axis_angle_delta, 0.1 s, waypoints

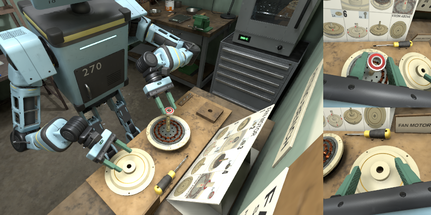R 459 -192 93, 74 35 -58, 42 -91 -1, 73. L 474 46 196, 75 -18 -64, -23 -97 1, 39. Base. Camera 807 -335 694, -50 51 -69, 73 69 -2

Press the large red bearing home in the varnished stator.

right position: 0.1 0.0 0.1
left position: -0.2 -0.2 -0.8; rotation: -0.20 0.62 -0.75 0.1; gripper: 2.9
base: 0.0 0.0 0.0
